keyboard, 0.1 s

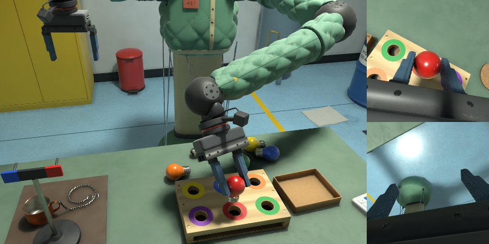R -309 320 822, 0 100 0, -100 0 0, 110. L 111 485 477, 32 74 -59, -88 0 -47, 43. Camera 1396, 0 55 83, 100 0 0

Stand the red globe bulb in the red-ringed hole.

L> d1 f2 s1 x6
